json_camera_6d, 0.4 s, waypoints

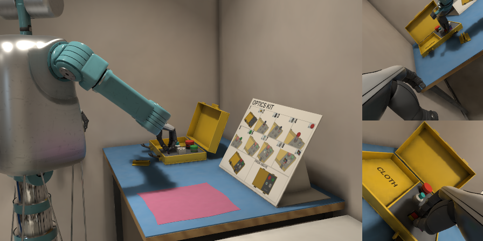R -58 116 1633, 10 97 22, 92 -17 34, 0, tips 15 39 124, 20 54 125, 5 53 126. L -469 42 1718, 4 98 19, -87 13 -48, 56, tips 15 -11 124, 21 -82 125, 4 -82 125. Base. Camera 480, -3 -98 -19
{"right": {"position": [-0.058, 0.116, 1.633], "rotation": [-0.369, -0.165, 0.915, 0.924, -0.171, 0.341], "gripper": 0.000, "thumb": [0.015, 0.039, 0.124], "index": [0.020, 0.054, 0.125], "middle": [0.005, 0.053, 0.126]}, "left": {"position": [-0.469, 0.042, 1.718], "rotation": [0.490, 0.152, -0.858, -0.871, 0.126, -0.475], "gripper": 0.056, "thumb": [0.015, -0.011, 0.124], "index": [0.021, -0.082, 0.125], "middle": [0.004, -0.082, 0.125]}, "base": [0.000, 0.000, 0.000]}

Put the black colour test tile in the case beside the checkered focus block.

{"right": {"position": [-0.058, 0.116, 1.632], "rotation": [-0.368, -0.165, 0.915, 0.924, -0.171, 0.341], "gripper": 0.004, "thumb": [0.015, 0.036, 0.124], "index": [0.021, 0.056, 0.125], "middle": [0.004, 0.056, 0.125]}, "left": {"position": [-0.469, 0.042, 1.718], "rotation": [0.490, 0.152, -0.858, -0.871, 0.126, -0.475], "gripper": 0.056, "thumb": [0.016, -0.012, 0.124], "index": [0.021, -0.082, 0.125], "middle": [0.004, -0.082, 0.125]}, "base": [0.000, 0.000, 0.000]}
